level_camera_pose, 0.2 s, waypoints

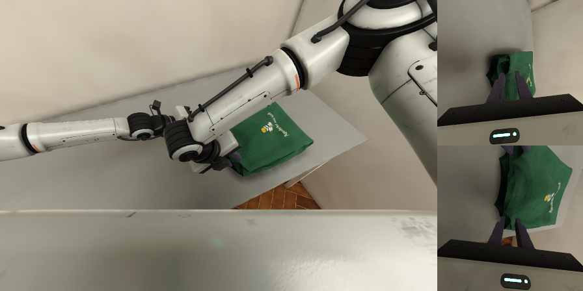R 51 442 219, 44 85 27, 78 -52 35, 29. L -27 451 376, 74 51 44, 47 -86 21, 29. Base. Head 0 58. Camera 1350, 0 85 53, 100 0 0
R513611305544585527578448535029 L493613344574551544547414521029 B500500500 E500500

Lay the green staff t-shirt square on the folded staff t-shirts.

R510609307543587526579450535029 L492612340574553541548415522029 E500498
